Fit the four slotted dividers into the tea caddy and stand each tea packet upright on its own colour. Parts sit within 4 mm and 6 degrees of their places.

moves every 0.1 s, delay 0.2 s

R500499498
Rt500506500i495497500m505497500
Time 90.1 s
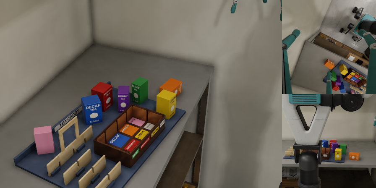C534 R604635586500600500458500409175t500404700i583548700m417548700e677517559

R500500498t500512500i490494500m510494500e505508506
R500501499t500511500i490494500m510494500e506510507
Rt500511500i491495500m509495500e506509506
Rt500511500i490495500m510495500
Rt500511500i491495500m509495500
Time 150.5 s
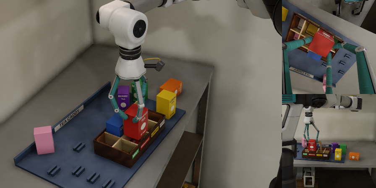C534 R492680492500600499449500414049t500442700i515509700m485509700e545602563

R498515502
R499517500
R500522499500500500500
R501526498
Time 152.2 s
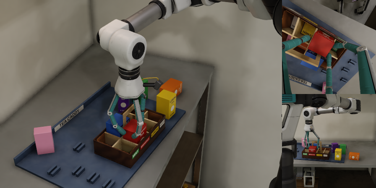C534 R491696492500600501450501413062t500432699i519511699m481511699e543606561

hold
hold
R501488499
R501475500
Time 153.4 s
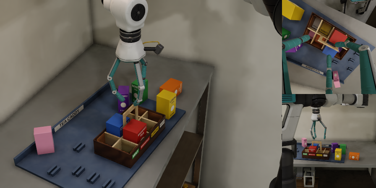C534 R492676514500600500448500414067t500433699i522513699m477513699e560592570

R505518578500502500500
R505518577500502500500
R505517575500502500500
R505518570501502500500
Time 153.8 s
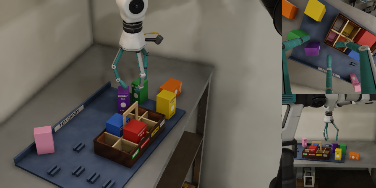C534 R493682541500600499446500416067t500433699i522513699m477513699e572585573

R504519552
R503520532
R503514514
hold
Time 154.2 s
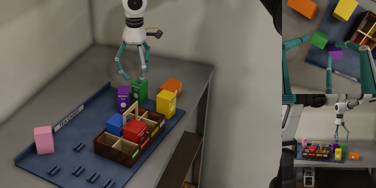C534 R494689561501600500445500417067t500433699i522513699m477513699e576582573

R501500499500501501500
R501499498
hold
hold
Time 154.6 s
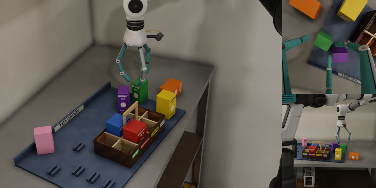C534 R494691562500600500444500417067t500433699i522513699m477513699e576583573

R501505498
R500511498
R500516498
R500516498
R501511498
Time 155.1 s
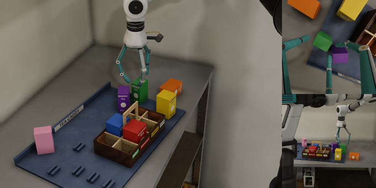C534 R494694562500600500444500417067t500433699i522513699m477513699e575584573

hold
hold
hold
Rt500507501i498498501m502498501
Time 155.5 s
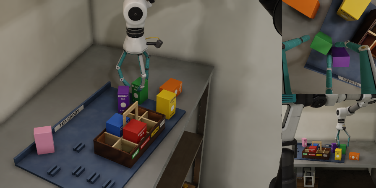C534 R494698562500600500444500417067t500433699i522513699m477513699e574585573

hold
Rt500507501i497498501m503498501
Rt500507500i496498500m504498500
Ri496498500m504498500
Rt500504499i496498499m505497499
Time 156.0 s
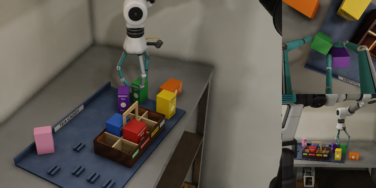C534 R494698562500600500444500417055t500442701i519511700m481511700e574585573

Rt500503499i496498499m505497499
Rt500504499
Rt500506500m504497499
Rt500507500i497497500m504496499
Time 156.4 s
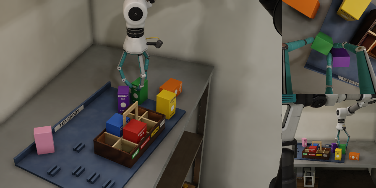C534 R494698562500600500444500417047t500446700i515509700m485509700e574585573

Rm504495499
Ri498496500m503494498
Rt500506500i498496500m503493499
Ri498495499m502493498
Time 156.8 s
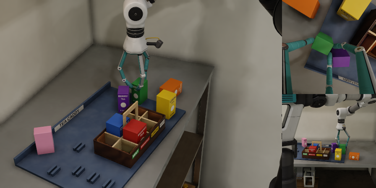C534 R494698562500600500444500417044t500447700i514509700m487509700e574585573

R501493499
R501484499
R501467498
R501448497
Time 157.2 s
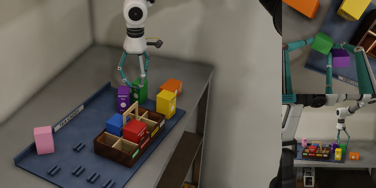C534 R494697562500600500444500417044t500446700i514508700m486508700e574584573

R501435491500496500500
R500430480500489500500e511491501
R500437463500479499500
R499450446500469499500
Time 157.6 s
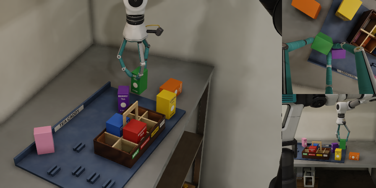C534 R494680560500600500446499416044t500446700i514508700m486508699e579579573

R499464434500462499500
R499474427500457500500
R499479424500455500500
R500482423500455500500
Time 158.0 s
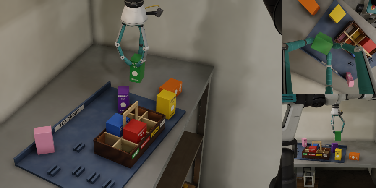C534 R493664543500600500479500402044t500446700i514508700m486508699e575582573

R499483422500455500500
R499483423500455500500
R499484422500454500500e447522483
R499487422499454500500
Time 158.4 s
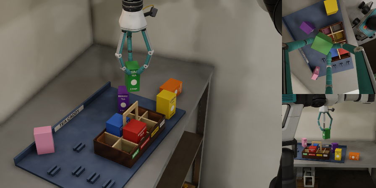C534 R493658517500600500532500405044t500446700i514508700m486508699e560590570

R499501428499458500500
R500524437500464499500
R501545455500474499500
R502560473500485500500
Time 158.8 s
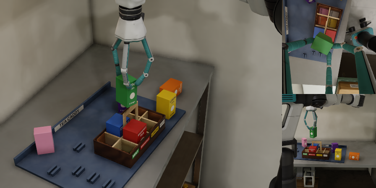C534 R492657489500600500578500438044t500446700i514508700m486508699e540598561

R502559489
R502548497499498501500
R501530500
R501515499
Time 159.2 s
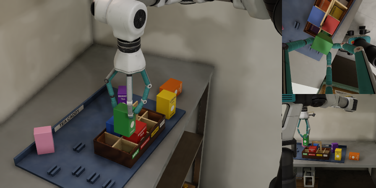C534 R492675482501600500586500449044t500446700i514508700m486508699e537606558

hold
hold
hold
R500502498502502499500
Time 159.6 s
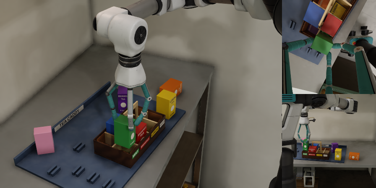C534 R492681482500600500586500449044t500446700i514508700m486508699e538607558

R498507498503503498500
R498513498
R499517498502501499500
R502522499
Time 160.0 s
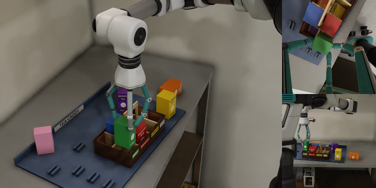C534 R491683482502600502585499447044t500446700i514508700m486508699e536609556

R503526498e502506500
R502526498e502505500
R501523498
R501514499
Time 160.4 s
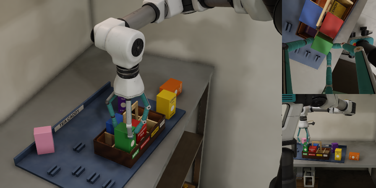C534 R492690482502600503585499447044t500446700i514508700m486508699e536611555

R502507499
hold
hold
hold
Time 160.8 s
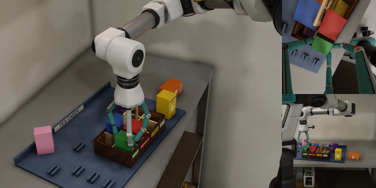C534 R492695482502600503585499447044t500446700i514508700m486508699e536612555

Rt500493500i503502500m497502500
Ri502501499m498501499
Rt500493500i502501499m498501499
Rt500494500i503502500m496502500
Rt500497500i504502500m495503501
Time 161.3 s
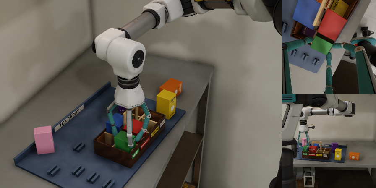C534 R492695482502600503585499447051t500440700i515509700m484509699e536612555

Rt500500499i504502500m495503501
Rt500501500i504502500m496503501
Rt500501500i504503500m497502500
hold
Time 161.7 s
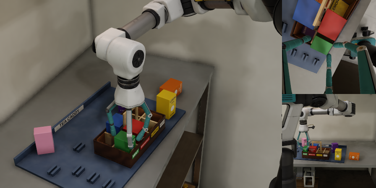C534 R492695482502600503585499447061t500437699i520511699m478512700e536612555

hold
hold
R501489499
R502478501500499500500
R505461508500495500500
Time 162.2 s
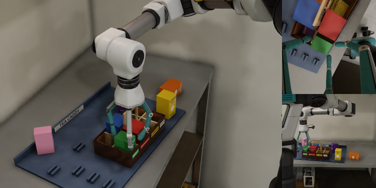C534 R492695482502600503585499447065t500437700i523513699m477514699e536612555

R510452517500488500500
R518455534499477500500
R526467549499467499500
R531481561499460499500
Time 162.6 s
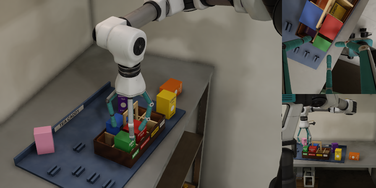C534 R493683485502600502589500454065t500437700i523514699m477514699e541605560

R534490565499457499500
R534495566498455499500
R534496566499455500500
R534496566499454500500
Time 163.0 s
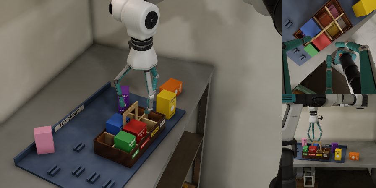C534 R503677506501600502600499498065t500437700i523514699m477514699e564590571

R534496566499455500500e571451503
R534499566499455500500
R532504564499456501500
R528519555499462501500
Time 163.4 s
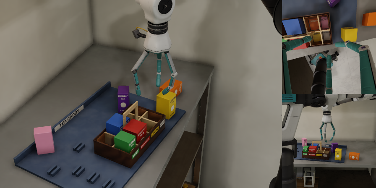C534 R515676529501600501587499549065t500437700i523514699m477514699e588573573

R522533542500471500500
R513538525500482500500
R506532512
R502519503
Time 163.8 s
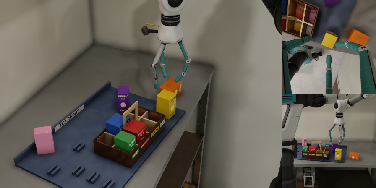C534 R523683547500600500559500580065t500437700i523514699m477514699e597567571

R501508499
hold
hold
hold
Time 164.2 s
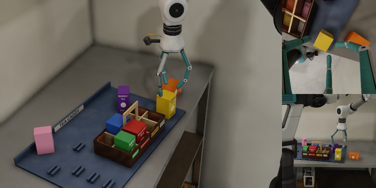C534 R524690549500600500556500583065t500437700i523514699m477514699e595568572

hold
R500505498
R499512498
R499517499
R500517499
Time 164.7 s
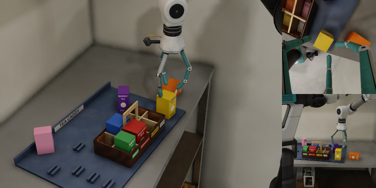C534 R524693549500600500556500583065t500437700i523514699m477514699e594568572

R501511499
hold
hold
hold
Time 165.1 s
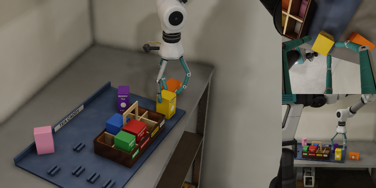C534 R524697549500600500556500583065t500437700i523514699m477514699e592570572

Rt500507500i497498500m503498500
hold
Rt500507500
Rt500507500i497498500m503498500
Rt500507500i497498500m503498500
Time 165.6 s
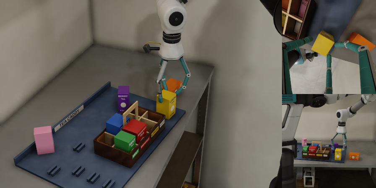C534 R524697549500600500556500583056t500444700i520512699m479512699e592570572

Rt500506500i497498500m503498500
Rt500504500i497498500m503498500
Rt500506500i497498500m503498500
Rt500507500i497498500m503498500
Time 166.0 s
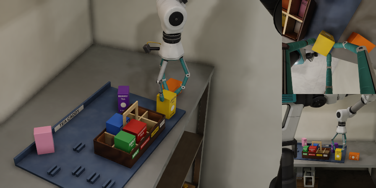C534 R524697549500600500556500583046t500451700i517510700m483510700e592570572

Ri497497500m503497500
Ri497495499m503495499
Ri497494498m504494498
Ri498494498m503494498
hold
R500493499
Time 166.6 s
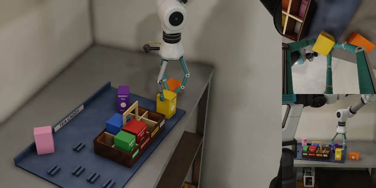C534 R524697549500600500556500583044t500452700i516509700m484509700e592570572

R500484499
R499467496e516494498
R497450491e519489496
R492438482500499500500e518490497
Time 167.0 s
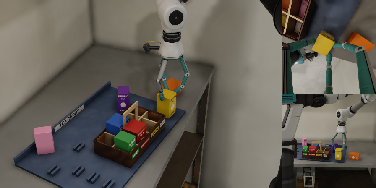C534 R524694549500600500556500583044t500452700i516509700m484509700e594569572

R486434472
R480437461500498500500
R475442453500498500500
R473448447500497500500
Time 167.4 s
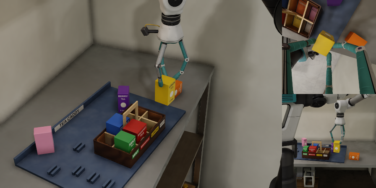C534 R521674543500600500555500584044t500452700i516509700m484509700e597567571

R471452444500497499500
R473473447
R477506455500498500500
R484538468
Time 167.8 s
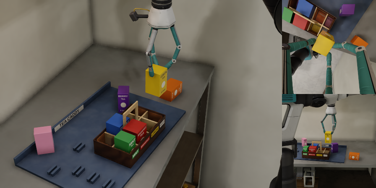C534 R511656526500600500552500585044t500452700i516509700m484509700e582576573

R492559482
R498559492
R502548497
R502531499
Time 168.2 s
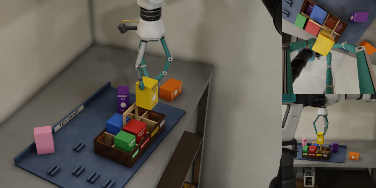C534 R506669515500600500551500586044t500451700i516509700m484509700e571584573

hold
hold
hold
hold
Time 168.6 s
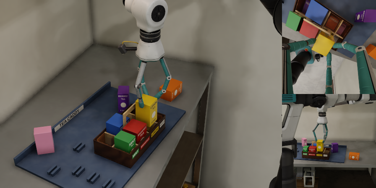C534 R506680515500600500551500586044t500451700i516509700m484509700e570586572

R499503500499500500500
R497508501
R497514501
R499517500
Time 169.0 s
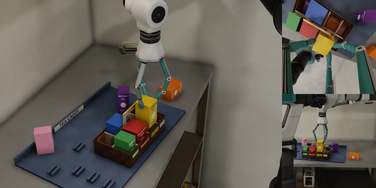C534 R505681516500600499551501586044t500451700i516509700m484509700e570586572

R500521499
R502525499
R502525499
R502522500
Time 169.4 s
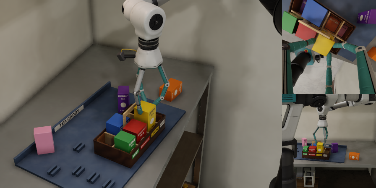C534 R505688516500600499551501586044t500451700i516509700m484509700e568589572

R501513499
hold
R501501499
hold
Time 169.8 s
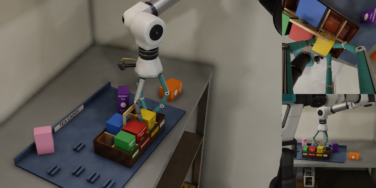C534 R505694516500600499551501586044t500452700i516509700m484509700e567591572

hold
hold
Rt500496500i503502500m497502500
Rt500494500i502501499m498501499
Rt500494500i503501499m497501499
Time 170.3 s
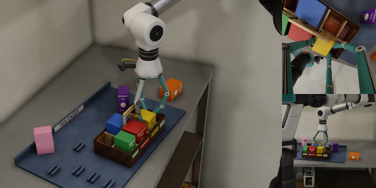C534 R505694516500600499551501586047t500450700i517510699m483510699e567591572

Ri504502500m496502500
Ri504502501m496502501
hold
Rt500497500
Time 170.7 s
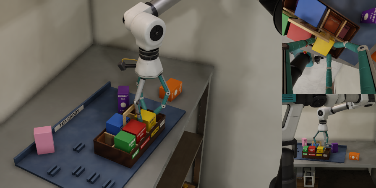C534 R505694516500600499551501586054t500449700i522512699m479512700e567591572

hold
Rt500498500
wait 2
R501489499t500499501
R502477501500502500500
R507463511498509501500
R514457525496518502500t500501499
R523471544492531503500t500502499i501501500m499501500e561445503
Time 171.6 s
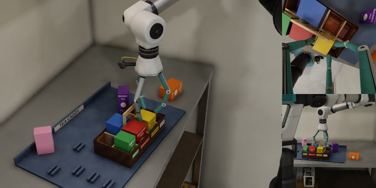C534 R505690516500600499552501585055t500448701i522512700m479512700e570587572

R531492557489541503500t500502499e568444498
R534511565487547502500m499501500e564452494
R535519568486549502500e552462490
R535522569486549500500e543476491
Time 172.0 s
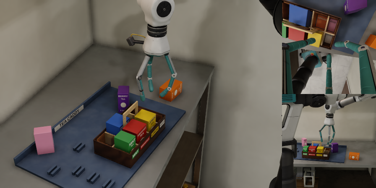C534 R513683533494599488583511555055t500450700i523513700m478513700e590569572

R535524570485549499500e537489492
R535524569484548497500e532502495
R535524568483547496500e525514498
R534523566482545494500
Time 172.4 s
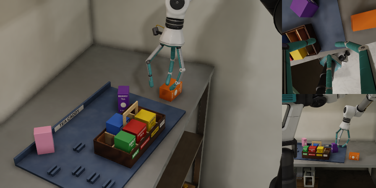C534 R525691556485596476599515498055t500450700i523513700m477513700e604563569

R531523561482542494500
R523523544487531495500
R513522525492519497500
R505514509
